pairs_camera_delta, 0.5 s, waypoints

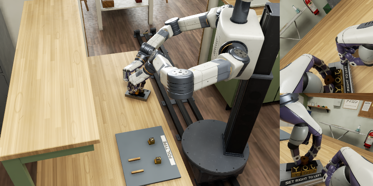R -47 -41 1518, -6 99 11, -81 1 -59, 0, tips 21 44 80, 17 51 125, 6 43 74, -10 40 66, -23 38 60. L -17 -14 1459, 1 75 66, 99 -7 7, 19, tips 16 -29 124, 24 -63 125, 6 -62 125, -10 -40 59, -21 -40 53. Base. Camera 1004, 0 -75 -66

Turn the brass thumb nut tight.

R: position x=+0 y=+4 z=+5 rotation rx=+0.5 ry=+0.4 rz=-0.4 thumb thumb_x=+0 thumb_y=+0 thumb_z=+0 index index_x=+0 index_y=+0 index_z=-1 middle middle_x=+0 middle_y=+0 middle_z=+0 ring ring_x=+0 ring_y=+0 ring_z=+0 little little_x=+0 little_y=+0 little_z=+1 | L: position x=+0 y=+0 z=+2 rotation rx=+0.7 ry=+36.7 rz=+32.3 grip=-14 thumb thumb_x=+2 thumb_y=-28 thumb_z=-10 index index_x=-2 index_y=+13 index_z=-4 middle middle_x=+0 middle_y=+12 middle_z=-5 ring ring_x=+0 ring_y=-1 ring_z=-2 little little_x=+0 little_y=-1 little_z=-1 | base forward=+0 left=+0 turn_left=+0.0
